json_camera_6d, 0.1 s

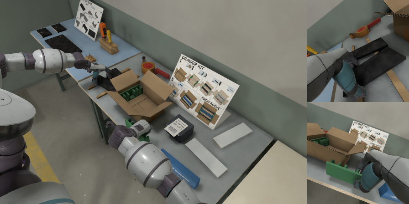R -68 172 1131, -2 46 89, 77 -56 31, 27, tips 21 35 153, 30 82 154, 6 82 154. L -370 -159 1535, 4 70 71, -67 55 -51, 89, tips 22 -4 153, 30 -113 155, 6 -113 155. Base. Camera 1009, 0 -70 -71
{"right": {"position": [-0.068, 0.172, 1.131], "rotation": [-0.643, -0.687, 0.338, 0.765, -0.562, 0.313], "gripper": 0.027, "thumb": [0.021, 0.035, 0.153], "index": [0.030, 0.082, 0.154], "middle": [0.006, 0.082, 0.154]}, "left": {"position": [-0.370, -0.159, 1.535], "rotation": [0.745, 0.453, -0.489, -0.666, 0.546, -0.509], "gripper": 0.089, "thumb": [0.022, -0.004, 0.153], "index": [0.030, -0.113, 0.155], "middle": [0.006, -0.113, 0.155]}, "base": [0.000, 0.000, 0.000]}

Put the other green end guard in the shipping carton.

{"right": {"position": [-0.063, 0.167, 1.084], "rotation": [-0.718, -0.629, 0.299, 0.695, -0.618, 0.367], "gripper": 0.012, "thumb": [0.025, 0.064, 0.143], "index": [0.030, 0.064, 0.148], "middle": [0.006, 0.073, 0.151]}, "left": {"position": [-0.370, -0.156, 1.538], "rotation": [0.744, 0.452, -0.492, -0.668, 0.535, -0.518], "gripper": 0.091, "thumb": [0.021, -0.003, 0.154], "index": [0.030, -0.113, 0.155], "middle": [0.006, -0.117, 0.155]}, "base": [0.000, 0.000, 0.000]}
